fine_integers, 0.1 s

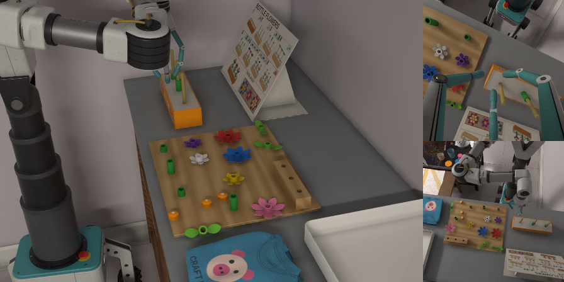R 432 37 994, 1 0 -100, 1 100 0, 42, tips 0 -27 200, 23 14 199, -23 14 200. Base. Camera 401 -1555 1709, 8 85 -52, 99 -13 -5
43213,3737,99401,82,31293,71,4177,0,-2743,19964,2346,1397,19932,-2347,1361,19952,0,0,0

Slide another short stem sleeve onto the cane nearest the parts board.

41813,-1863,95573,74,31349,-27,4155,0,-2683,19967,2305,1363,19923,-2358,1355,19946,-2,-8,-1
